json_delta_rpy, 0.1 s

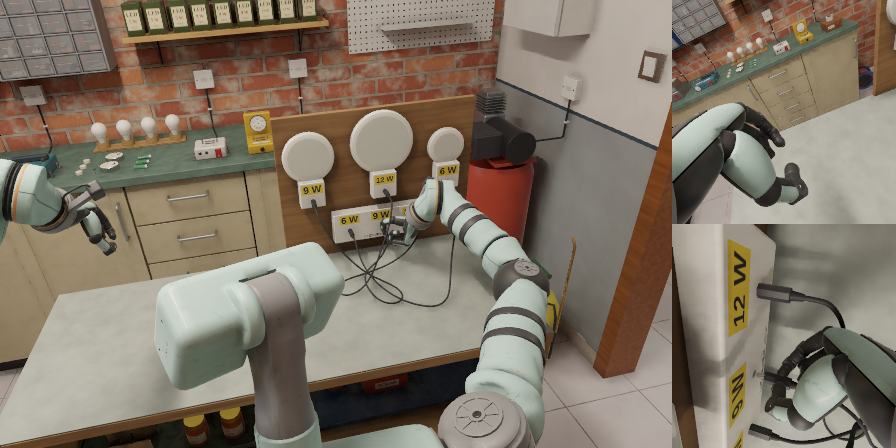R 769 -284 73, 64 73 -25, -8 -26 -96, 2, tips 14 27 91, 16 46 93, 5 38 53. L 527 241 279, 8 -37 -93, -98 -21 0, 13, tips 14 -22 90, 14 -57 91, 5 -36 62. Base. Camera -199 -10 677, 86 -14 -50, -20 -98 -6

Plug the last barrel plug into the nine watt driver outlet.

{"right": {"grip": 0.00}}
